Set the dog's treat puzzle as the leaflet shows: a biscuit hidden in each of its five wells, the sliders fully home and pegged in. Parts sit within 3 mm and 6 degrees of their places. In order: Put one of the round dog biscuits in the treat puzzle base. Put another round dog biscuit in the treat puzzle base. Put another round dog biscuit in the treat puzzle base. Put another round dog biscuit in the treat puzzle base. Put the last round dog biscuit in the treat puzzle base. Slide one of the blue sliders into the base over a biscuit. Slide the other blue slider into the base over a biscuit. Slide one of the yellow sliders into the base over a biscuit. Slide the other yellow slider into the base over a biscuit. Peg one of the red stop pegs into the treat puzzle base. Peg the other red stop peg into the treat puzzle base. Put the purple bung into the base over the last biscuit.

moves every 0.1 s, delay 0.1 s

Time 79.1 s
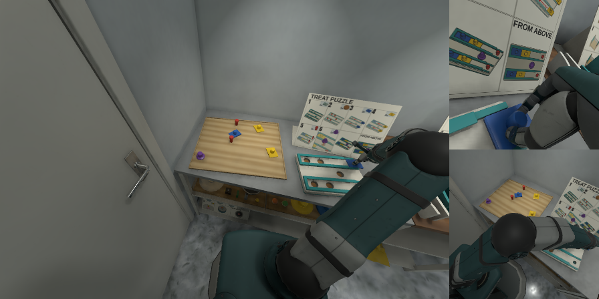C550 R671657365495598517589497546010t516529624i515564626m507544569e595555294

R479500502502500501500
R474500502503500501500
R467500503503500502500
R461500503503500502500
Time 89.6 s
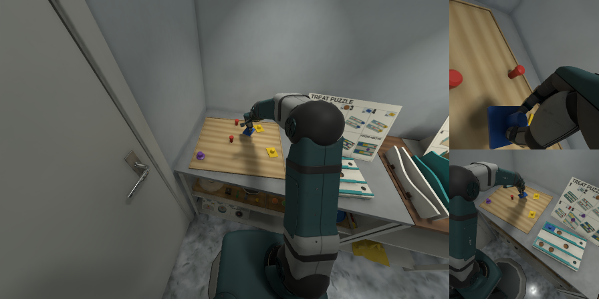C550 R538644411514599504476499597010t515529625i516564626m507544570e545548307

R551500469499509500500
R552500469500510500500
R553500468500510500500
R553500468499510499500
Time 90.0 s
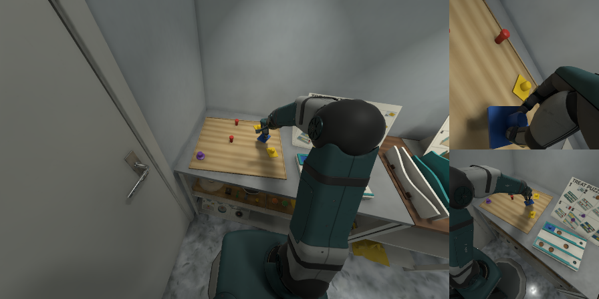C550 R558644399514599502489499599010t515529625i516564626m507544570e551542298

R552501468499511499500
R552500469499512500500
R553500468500512500500
R553500468500512499500
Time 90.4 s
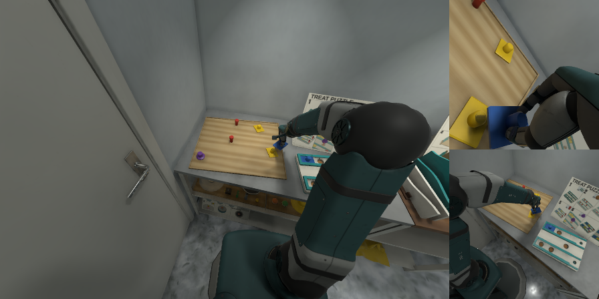C550 R578644386514599499505500600010t515529625i516564626m507544570e557538290

R553500468499512499500
R553500468499513500500
R553500467499513500500
R553500467500513499500
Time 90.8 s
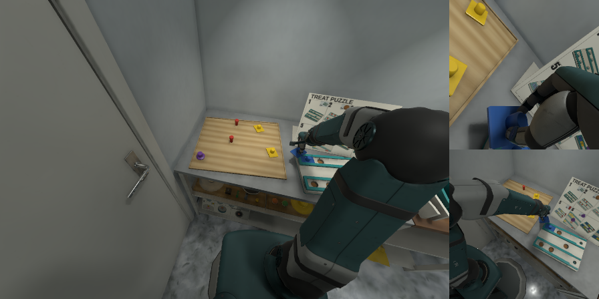C550 R599644373513599497523500597010t515529625i516564626m507544570e561536284

R554500467500513499500
R554500467499513499500
R554500467499513500500
R553500467500513500500
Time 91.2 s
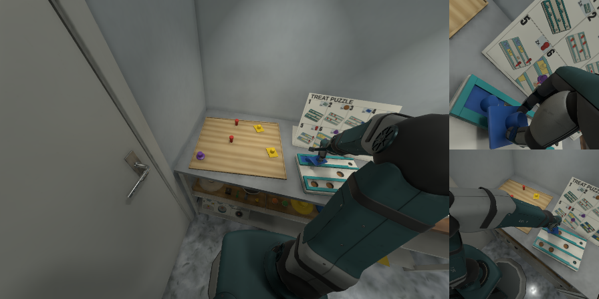C550 R619644360513599494540500591010t515529625i516564626m507544570e565536280

R553500467500513499500
R554500466500513499500
R554500466499513500500
R553500466499513500500
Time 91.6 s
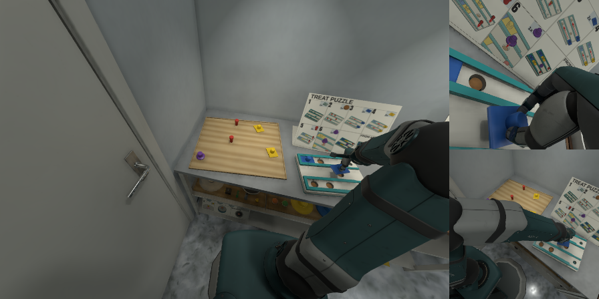C550 R640644348511599492557500582010t515529625i516564626m507544570e571537278

R552501466500512499500
R551504467500511499500
R547508470500510499500
R535515477500507500500
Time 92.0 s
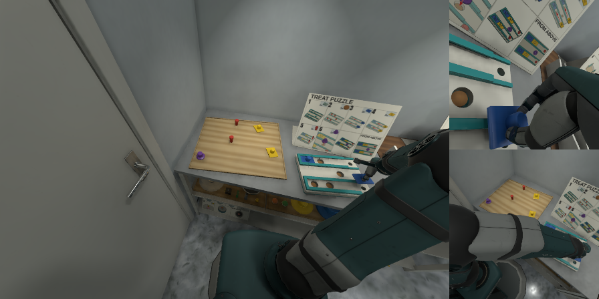C550 R660646335510599490570500571010t515529625i516564626m507544570e579539277

R521519485500504500500
R510514493
R504505497500500499500
hold
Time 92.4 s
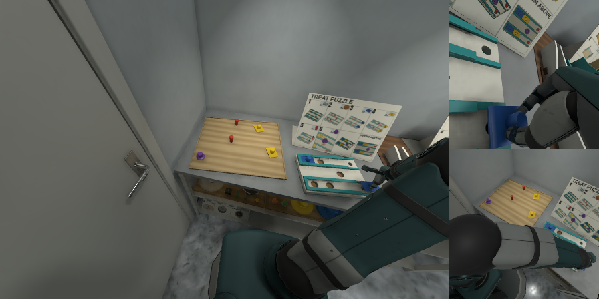C550 R667652331509599489574500568010t515529625i516564626m507544570e586542278

hold
R501502500497500504500
R503503501495499507500
R504503502494499509500t501505499i500496499m500500499
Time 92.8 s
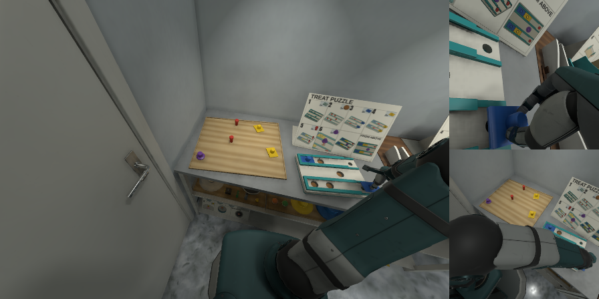C550 R668652330505599486573506568010t515529625i516564626m507544570e588544279

R503503502495499508500
R502504501497500505500
R501505501499500502500
R500503501
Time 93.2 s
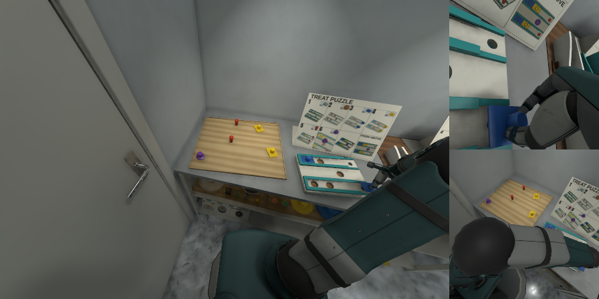C550 R669653331497598481572515568010t516529625i515564626m507544569e590546281

R500501502
R500500502500500501500
R500500502500500500500
R499501501502500498500
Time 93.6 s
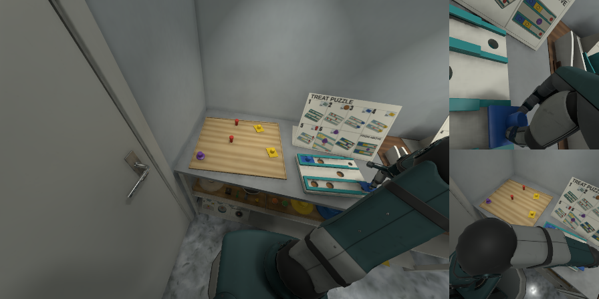C550 R669654331497598481572516568010t516529625i515564626m507544569e591546281

R498502499503500495500
R497502498504500493500
R497502498504500493500
R497502499504500493500
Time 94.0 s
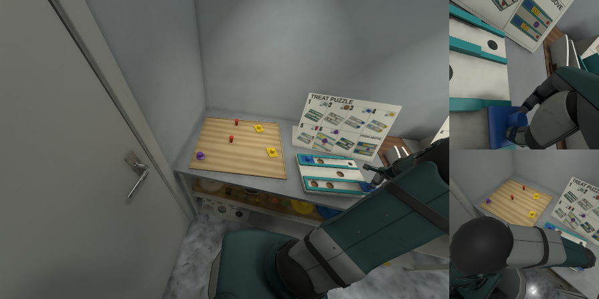C550 R668655331504599485573507568010t515529625i515564626m507544569e590545280

R498502499504500494500
R499502499
R500502499
R500502499500500500500
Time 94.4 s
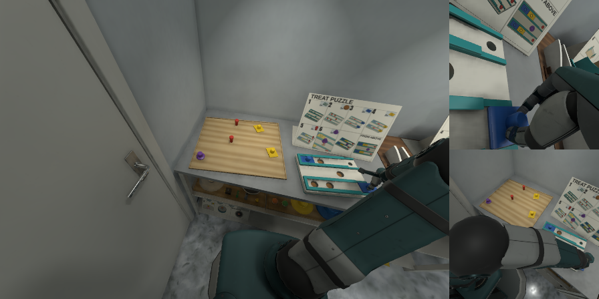C550 R668656331510599489573500568010t515529625i515564626m507544569e588544280

R500502499
hold
hold
hold
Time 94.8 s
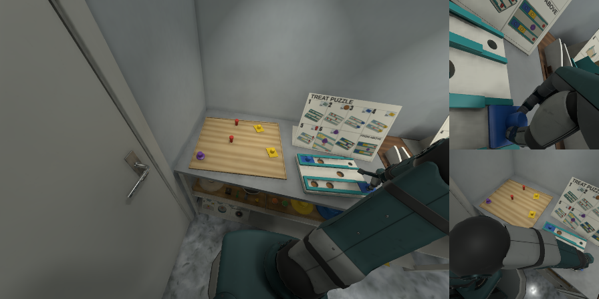C550 R668656331510599489573500568010t515529625i515564626m507544569e588544280

R493499500501500500500
R484499501
R475499502502500501500
R468500503502500502500
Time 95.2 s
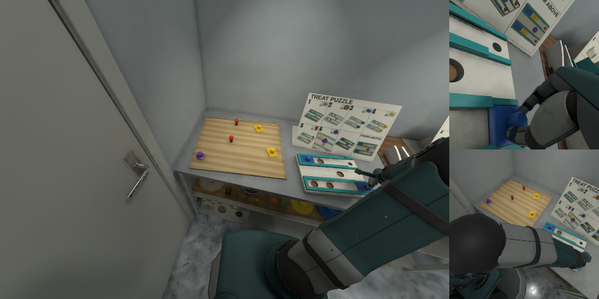C550 R663656331510599491573499568010t515529625i515564626m507544569e587543279

R461500503503500503500
R456499504503500504500
R453499504504500504500
R452500505504500504500
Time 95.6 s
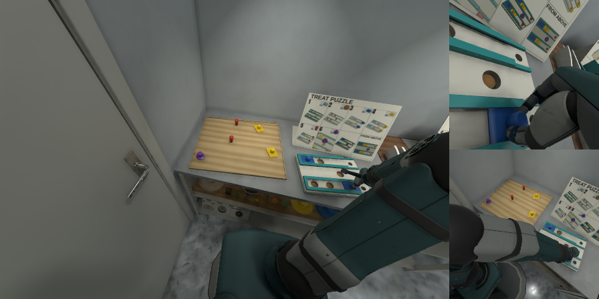C550 R647656332506600495573499568010t515529624i515564626m507544569e579539277

R451500505504500505500
R451500505504500505500
R452500505505500505500
R454500505505500505500
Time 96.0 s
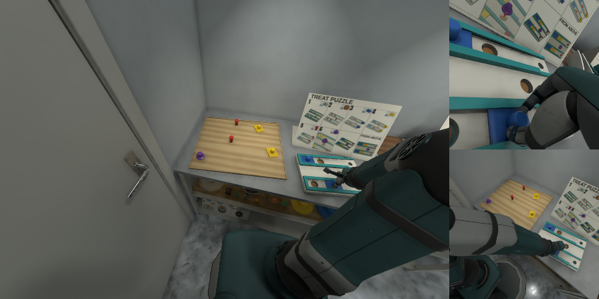C550 R627656333501600501573499568010t516529624i515564626m507544569e569535274

R459500504504500505500
R465500504504500504500
R473500503503500503500
R480500503502500503500t499503499i501494498
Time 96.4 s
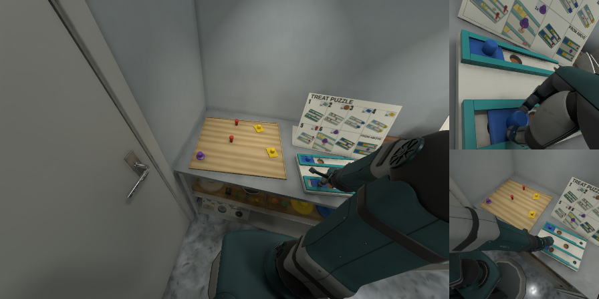C550 R612656335495600507573499568010t516530624i515565626m507544569e562533270

R489500502
hold
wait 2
Rt500502500i500497500
Rt501500500i500499500
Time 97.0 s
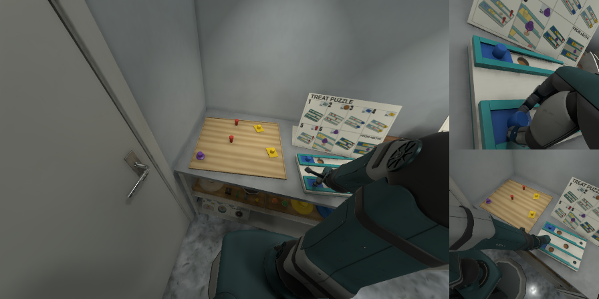C550 R608656335493599508573499568010t514530624i515565626m507544569e560533269

Rt500498500i500502500
Rt500495500i500504500
Rt500495500
Ri500503500
Rm500500501
Rt500498500
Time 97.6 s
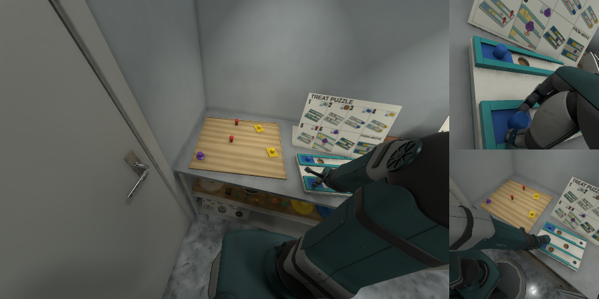C550 R608656335493599508573500568016t515526624i515570626m507544570e560532269

Rt500498500
Rt500497500
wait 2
R500493500t500500501
R499481501500499500500t500501500
R495476504499495498500t500501500m500500501
R489481510497489496500m500500502
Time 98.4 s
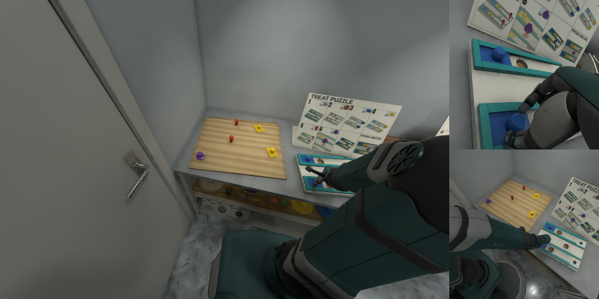C550 R607651336494599508573499569018t515524624i515570626m507544570e556531264

R486490515495485495500
R483496518495484495500m499500502
R482499518496483495500m499500502
R481500517496483494500
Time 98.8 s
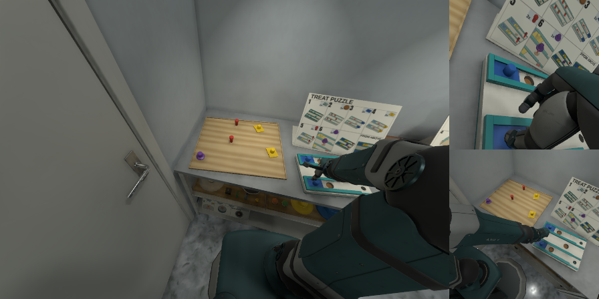C550 R602647341500600501557499582018t515524624i515570626m506543572e555531264

R481500517496483494500m500500502
R481500518497482493500
R480500518497482493500
R480500518498483493500
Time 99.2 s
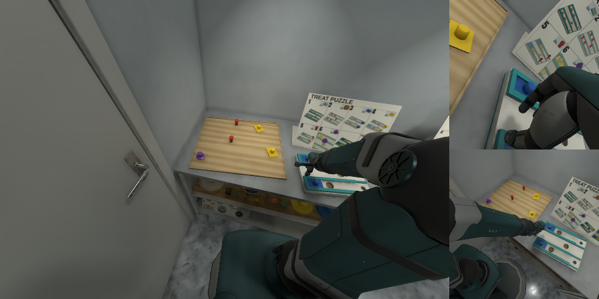C550 R596647347509600497537500593018t515524624i515570626m506543574e555531266

R480500517498483493500
R479501517499483493500
R479501518499483492500
R479500518500483492500
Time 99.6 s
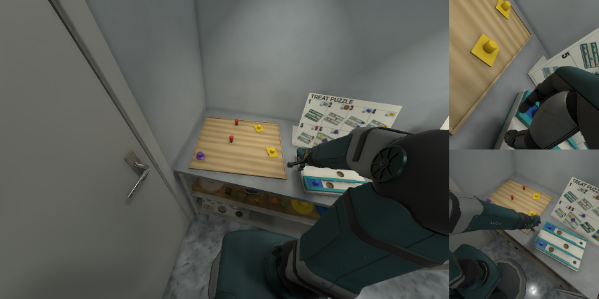C550 R589647353520598498513500599018t515524624i515570626m506543574e555532269

R479500518500483492500
R478500518500483492500
R477500518501484492500
R477501518502484492500
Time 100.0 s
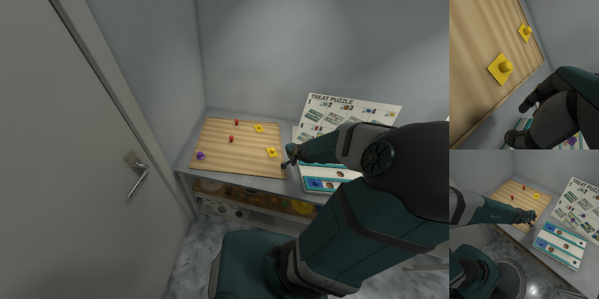C550 R581647361532595503488500599018t515524624i515570626m506543574e554532272

R476501519503484491500
R476501520503483491500
R476501519503484491500
R476501518504485491500
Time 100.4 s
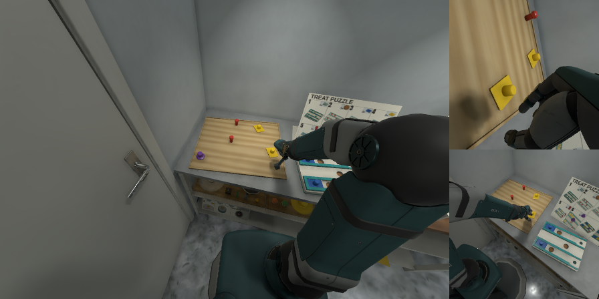C550 R573647369542590515466500594018t515524624i515570626m506543574e553533277

R478500517504487492500
R482500514504490494500
R488500510503494496500
R493501504
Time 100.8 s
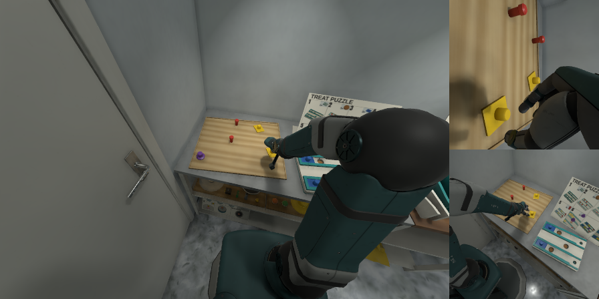C550 R565647376548583528449500586018t515524624i515570626m506543574e552535281

R497501501500499500500
hold
hold
R501507508t500496500i500503499
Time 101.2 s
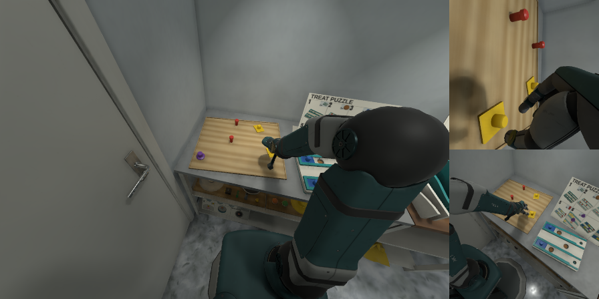C550 R563648377548582530447500585018t515524624i515570626m506543574e551535282

R503515517500501501500
R507524522499502501500
R510528520500503501500i500501500
R510525514
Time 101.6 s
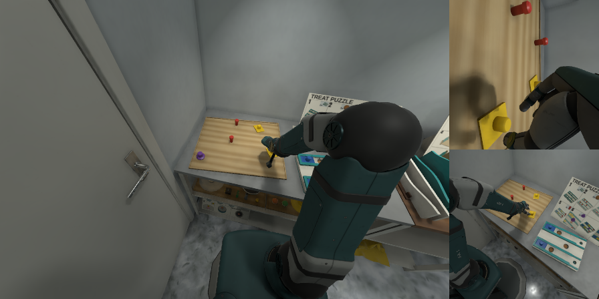C550 R564653383548583529448500585023t515521624i515573625m506543574e552538290

R509519509500502500500
R506510504
hold
hold
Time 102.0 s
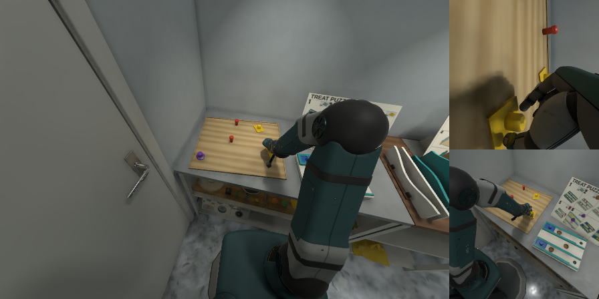C550 R568662387548583527450500587023t515520624i515573625m506543574e554543299

hold
Rt501505500i500496500
hold
hold
Rt500504500i500496500
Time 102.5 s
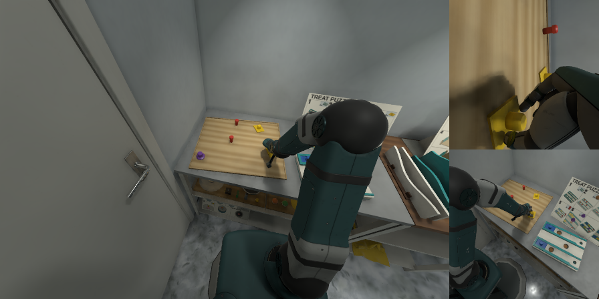C550 R568662387548583527450500587019t515524624i515571625m506543574e554543299

Rt500503500i500496500
Rt500503500
Rt500503500i500496500
Rt500503500i500496500
Rt500504500i500496500
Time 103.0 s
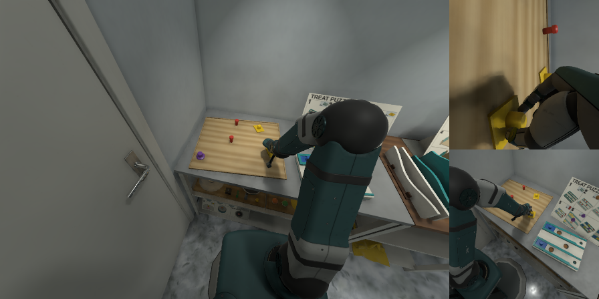C550 R568662387548583527450500587011t516528624i516566625m506543574e554543299

Rt500501500i500499500
Rt500502499i500498499m500500498
Rt500504499i500496499m500500497
R500500500499502502500
R501499501497505506500m500500497
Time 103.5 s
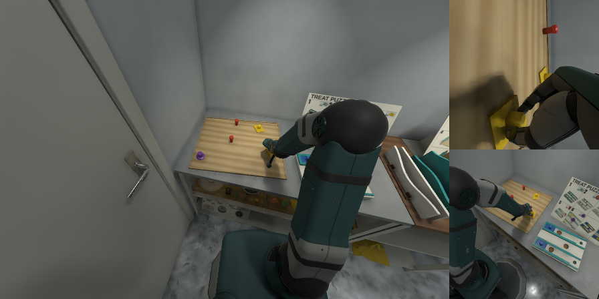C550 R568662387548583527450500587010t515529624i515565625m506543572e554543299

R501499502496509509500
R502499502495512512500m500500498
R502499501495513513500
R502498502496514513500
